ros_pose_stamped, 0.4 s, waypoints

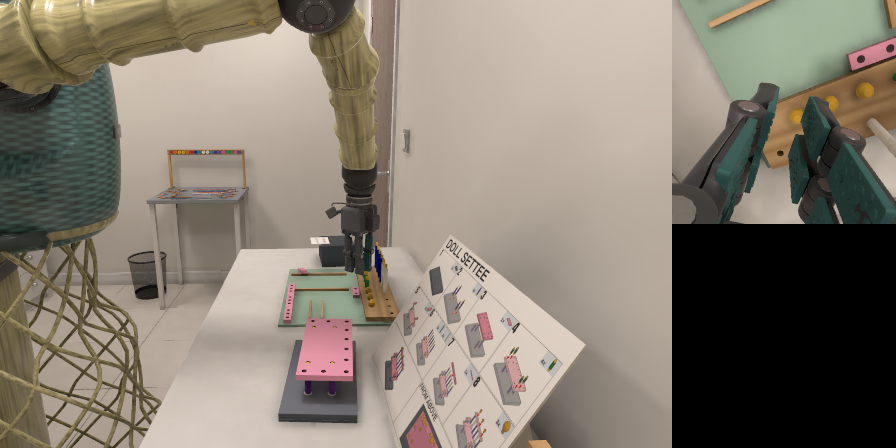R 723 -76 133, 0 0 -100, 79 62 0, 20. Base. Camera 412 -1042 493, 25 94 -25, 97 -25 0
pose: {position: {x: 0.7232, y: -0.0757, z: 0.1334}, orientation: {x: -0.438, y: -0.899, z: -0.001, w: 0.000}}
gripper: {position: 0.0203}
base: {forward: 0.0000, left: 0.0000, turn_left: 0.000}

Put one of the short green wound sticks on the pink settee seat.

pose: {position: {x: 0.7859, y: 0.0367, z: 0.1329}, orientation: {x: -0.239, y: -0.971, z: -0.001, w: -0.001}}
